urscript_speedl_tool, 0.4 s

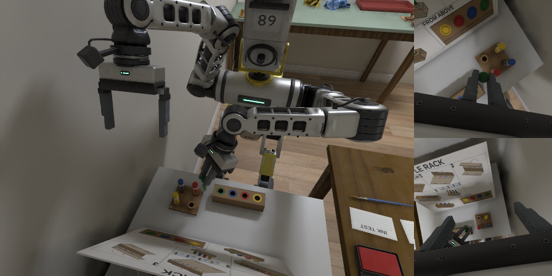R -150 304 324, -8 90 -43, -97 3 24, 110. L -15 546 356, -37 91 -21, -49 1 87, 17. Base. Camera 689, -1 72 69, 100 2 0

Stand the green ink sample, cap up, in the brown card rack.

speedl(in_tool([0.000, 0.000, 0.000, 0.00, 0.00, 0.00]), a=5) # right
rq_move(0) # right
speedl(in_tool([-0.146, -0.014, 0.013, 0.00, 0.00, 0.00]), a=5) # left
rq_move(228) # left
set_base([0.000, 0.000, 0.000])
